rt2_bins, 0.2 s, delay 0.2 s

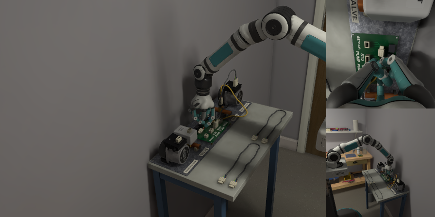R 694 25 53, -3 16 -99, 62 -77 -15, 39, tips 0 28 100, -6 2 133, 16 22 108, -16 22 108, -15 -5 147. Base. Camera -16 1241 1010, 52 -68 -52, -82 -56 -9

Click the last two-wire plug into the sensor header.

0 126 126 126 125 132 107 192 128 128 128 128 128 128 128 128 128 128 128 128 128 128 128 128 128 128
